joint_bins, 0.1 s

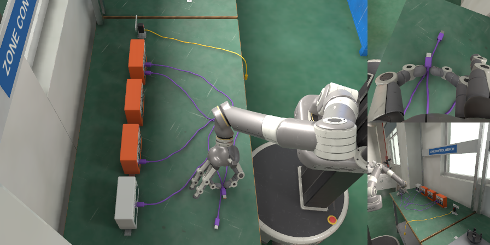R joints -72 50 -70 129 61 101 -100, 439 274 887, -5 64 -77, 96 25 14, 8, tips 0 -18 158, 30 106 172, 0 13 160, -30 104 171. Torso joints 704. Camera 547 765 2192, 4 -50 -87, -100 -8 1

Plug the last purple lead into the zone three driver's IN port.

128 127 121 129 128 129 136 0 128 126 130 128 128 128 128 132 131 128 126 129 128
